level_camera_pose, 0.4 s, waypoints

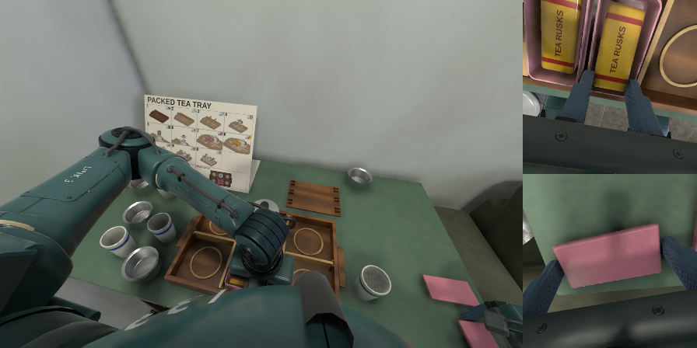R 450 511 28, 0 100 0, 11 0 99, 109. L 1 459 135, 0 100 -1, 97 0 -23, 36. Base. Camera 526, 0 69 73, 100 0 0
R613628257500600500511500599109 L500615284500600499597500477036 B500500500

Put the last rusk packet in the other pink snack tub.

R613628257499600500511500599093 L500615284500600499597500477051
